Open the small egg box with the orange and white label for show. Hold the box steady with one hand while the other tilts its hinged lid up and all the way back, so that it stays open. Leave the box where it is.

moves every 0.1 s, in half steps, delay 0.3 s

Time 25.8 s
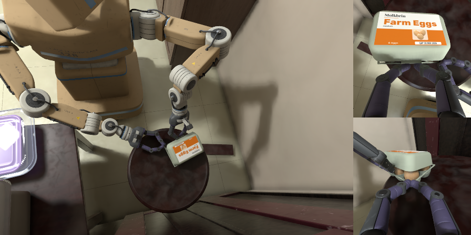C569 R523722296595522477472523407000t500491646i500503646e405685322 L542717306513588455414488451007t500512646i500489646e565644378

L516446469496500497500
Rt500503499 L519446463495500498500
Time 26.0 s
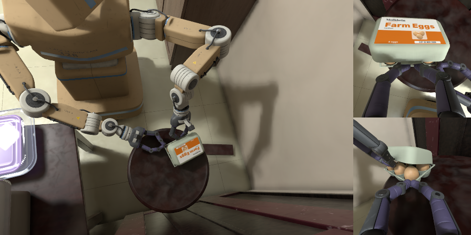C569 R523722296595522477472523407000t500491646i500503646e405685322 L543713304513588455414488451007t500512646i500489646e564643378

L523452457494500496500
L527460452494498496500
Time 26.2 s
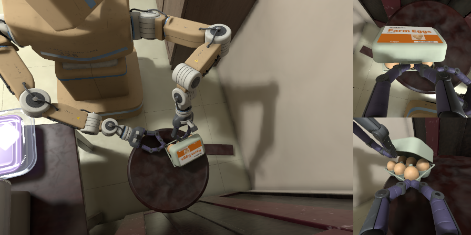C569 R523722296595522477472523407000t500491646i500503646e405685322 L544709302513588454413488451007t500512646i500489646e563641378

L529466447494498496500
Rt500502499i500498499 L528476450495500496500
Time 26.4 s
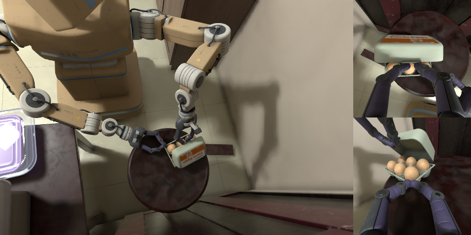C569 R523722296595522477472523407000t500491646i500504646e405685322 L546704298514587453413487452007t500512646i500489646e562639377

L525486453495500496500
Rt500502498 L525494456494498496500
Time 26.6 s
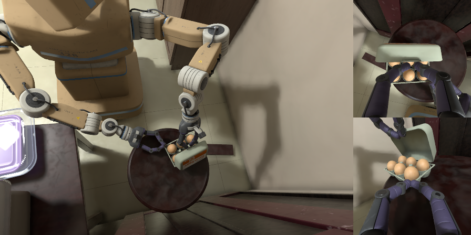C569 R523722296595522477472523407000t500491646i500504646e405685322 L550699291515586451414487451007t500512646i500489646e560638375

L522500460
Ri500499499 L519502463496500497500
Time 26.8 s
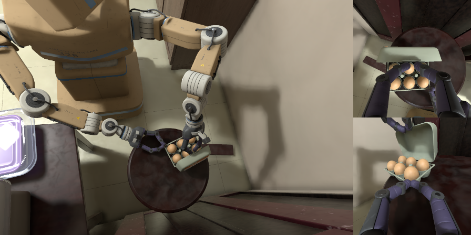C569 R523722296595522477472523407000t500490646i500504646e405685322 L552697287516585450413488452007t500512646i500489646e558638372

L517506467496500497500
L515506472496500497500
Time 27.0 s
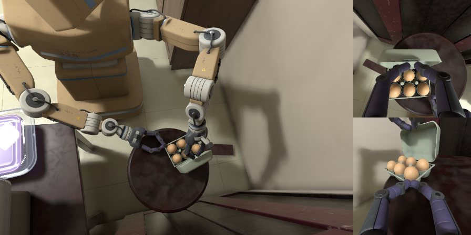C569 R523722295595522477472523407000t500490645i500503646e405685322 L556697281517584449414488451007t500512646i500489646e557638370

Ri500498499 L511506478496500497500
R496496502 L505502488
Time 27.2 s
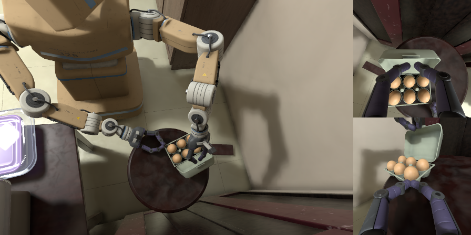C569 R523723295595522477471523407000t500490645i500504646e405685322 L558698277517584448413488452007t500512646i500489646e555639367

R496498502t500499501i500503501 L501500497
hold
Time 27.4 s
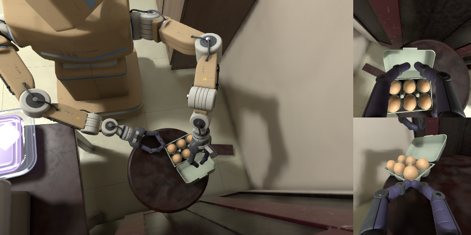C569 R523723295595523477471523407000t500490645i500504646e405686322 L559699274518583447413488452007t500512646i500489646e554640365

R499498503t500500501i500502501
Rt500502500i500500501
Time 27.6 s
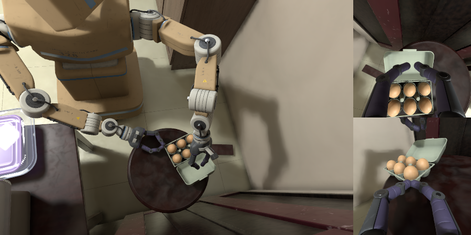C569 R523723295595523476471523407000t500490645i500504646e405685322 L560699273518583447413488452007t500512646i500489646e553640364

R498498501t500503500
Rt500503500i500499500
